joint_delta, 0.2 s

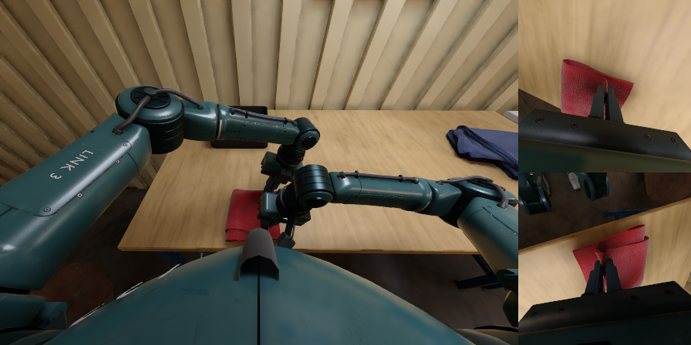R joints 60 36 -81 130 59 -78 92, 317 -22 852, 11 35 -93, -1 94 35, 8. L joints 91 -8 -110 69 98 -93 -107, 430 -31 851, -8 35 -93, -6 -94 -35, 5. Torso joints 362. Base. Head 0 48. Camera 108 0 1288, 67 0 -74, 0 -100 0

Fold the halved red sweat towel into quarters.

R470547502509488559464498 L484453483445492479491495 B500500500
